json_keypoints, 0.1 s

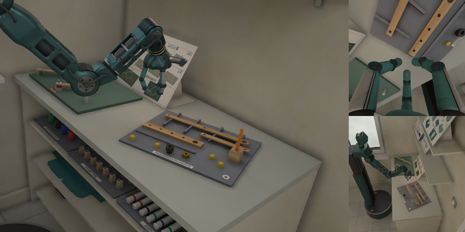R 572 -89 928, 0 0 -100, -91 -42 0, 26, tips 0 -22 153, 19 11 152, -18 10 153. Base. Camera -125 -1029 1393, 59 68 -43, 79 -60 12
{"arm": {"points": [572.5, -89.2, 1048.1, 593.1, -79.5, 928.1, 551.2, -98.7, 928.2], "thumb": [0.0, -21.6, 152.7], "index": [18.8, 10.8, 152.3], "middle": [-18.0, 10.4, 152.6]}, "base": [0.0, 0.0, 0.000]}

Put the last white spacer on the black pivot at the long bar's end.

{"arm": {"points": [572.3, -88.9, 1048.3, 593.0, -79.3, 928.2, 551.1, -98.5, 928.3], "thumb": [0.0, -20.9, 152.7], "index": [18.2, 10.6, 152.4]}, "base": [0.0, 0.0, -0.116]}
